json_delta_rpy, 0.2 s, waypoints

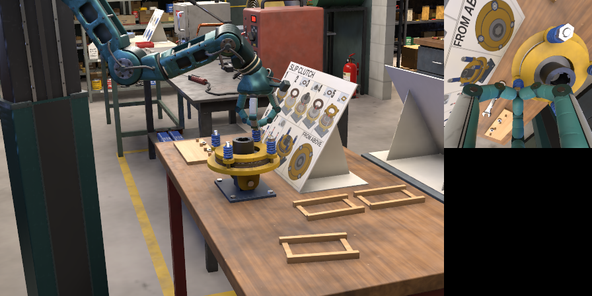R 420 340 146, 0 0 -100, -37 -93 0, 7, tips 0 -12 135, 10 6 135, -10 6 135. Base. Camera 1456 -641 529, -74 61 -29, 65 76 -4

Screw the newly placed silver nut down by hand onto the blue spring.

{"arm": {"position": {"x": -0.6, "y": 0.4, "z": 3.1}, "rotation": {"roll": -0.1, "pitch": 0.0, "yaw": -3.1}, "grip": 0.09, "thumb": {"thumb_x": 0.0, "thumb_y": -2.6, "thumb_z": 3.6}, "index": {"index_x": 2.9, "index_y": 2.0, "index_z": 3.7}, "middle": {"middle_x": -1.9, "middle_y": 1.2, "middle_z": 2.9}}}
